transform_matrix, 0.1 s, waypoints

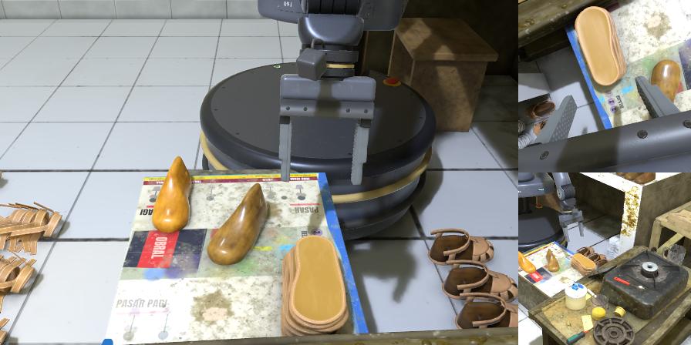R 583 140 443, 33 9 -94, 28 -96 1, 79. Camera 1092 238 789, -78 -28 -56, -34 94 0
matrix: 0.901 0.281 0.331 0.583 0.268 -0.960 0.087 0.140 0.342 0.010 -0.940 0.443; gripper: 0.079

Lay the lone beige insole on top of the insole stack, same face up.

done
